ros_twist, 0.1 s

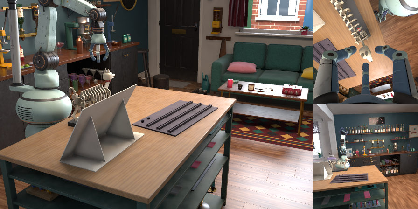R 34 -372 329, -1 3 -100, 86 51 1, 52, tips 0 -34 146, 29 17 146, -29 17 146. Base. Camera -1504 -1522 683, 85 42 -32, 45 -89 0

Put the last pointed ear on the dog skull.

twist: {linear: {x: -0.113, y: 0.043, z: 0.102}, angular: {x: 0.00, y: 0.00, z: 0.00}}
gripper: {position: 0.052}
thumb: {thumb_x: 0.000, thumb_y: 0.000, thumb_z: 0.000}
index: {index_x: 0.000, index_y: 0.000, index_z: 0.000}
middle: {middle_x: 0.000, middle_y: 0.000, middle_z: 0.000}
cmd_vel: {linear: {x: 0.000, y: 0.000}, angular: {z: 0.00}}
